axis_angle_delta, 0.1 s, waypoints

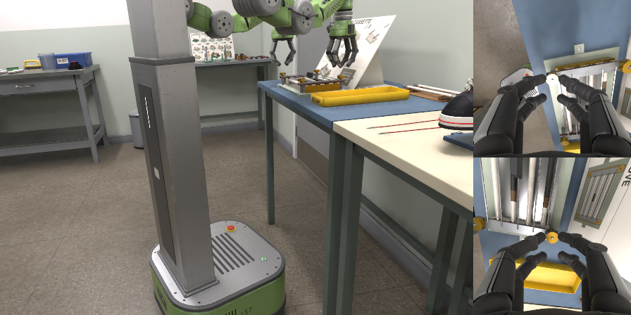R 550 -82 929, 0 0 -100, 99 -14 0, 18, tips 18 -17 147, 18 17 146, -18 17 146, -18 -17 146. L 484 187 929, 0 0 -100, 85 -53 0, 18, tips 18 17 147, 18 -17 147, -18 -17 147, -18 17 147. Base. Camera -434 -1000 1055, 46 82 -35, 86 -51 -6

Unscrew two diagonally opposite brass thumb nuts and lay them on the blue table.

right position: -0.1 0.0 -0.4; rotation: 0.00 0.00 -1.00 13.0; gripper: 1.8; thumb: 0.0 -0.1 -0.1; index: 0.0 0.0 0.0; middle: 0.0 0.0 0.0; ring: 0.0 0.0 0.0
left position: -0.1 0.0 -0.4; rotation: 0.00 0.00 -1.00 15.5; gripper: 2.0; index: 0.0 0.0 0.0; middle: 0.0 0.0 0.0; ring: 0.0 0.0 0.0
base: 0.0 0.0 0.0
